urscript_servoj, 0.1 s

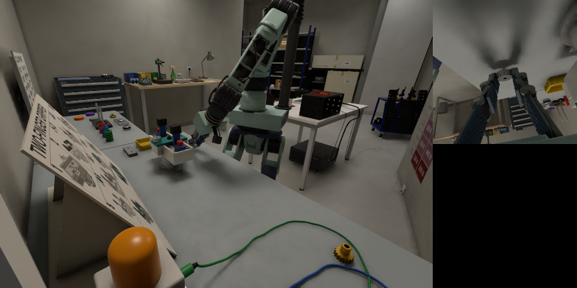R joints -35 45 -35 105 -14 58 128, 433 -102 39, -28 -61 -74, 91 -42 0, 25. Torso joints 330. Base. Camera 1062 319 349, -82 -42 -38, -46 89 1
servoj([-0.6113, 0.7890, -0.6173, 1.8341, -0.2416, 1.0178, 2.2299])
rq_move(209)
set_torso([0.330])
set_base([0.000, 0.000, 0.0000])

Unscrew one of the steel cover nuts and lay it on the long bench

servoj([-0.6281, 0.8385, -0.6170, 1.8078, -0.2473, 1.0426, 2.2565])
rq_move(255)
